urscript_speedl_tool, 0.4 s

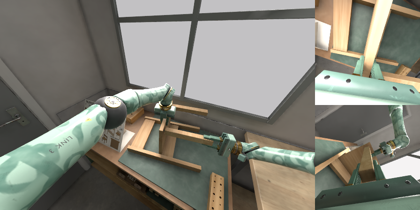R 249 473 333, -96 0 29, 6 -98 20, 32. L 42 464 451, 0 100 2, 96 0 -29, 20. Base. Head 3 36. Camera 736, 0 59 81, 100 0 0

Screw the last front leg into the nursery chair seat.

speedl(in_tool([0.000, 0.000, 0.000, -0.01, 0.00, -2.14]), a=5) # right
rq_move(255) # right
speedl(in_tool([0.000, 0.000, 0.000, 0.00, 0.00, 0.00]), a=5) # left
rq_move(255) # left
set_base([0.000, 0.000, 0.000])
set_head([0.00, 0.00])
